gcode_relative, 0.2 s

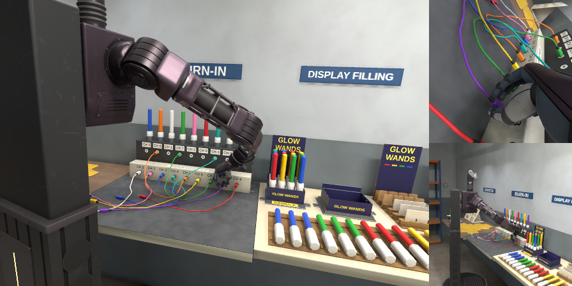R 506 -185 40, 23 5 -97, -25 97 -1, 17, tips 12 24 105, 20 54 106, 7 54 105, -9 36 47, -18 35 43. Base. Camera -379 -569 421, 88 43 -20, 45 -89 5

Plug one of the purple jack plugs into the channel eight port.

G91 G1 X0.0 Y0.0 Z0.0 A0.0 B0.0 C0.0 S17.7
M100 (index) 0.0 1.0 0.0
M100 (middle) -1.1 0.1 0.0
M100 (ring) -0.3 -0.9 2.9
M100 (little) -0.6 -0.2 2.3
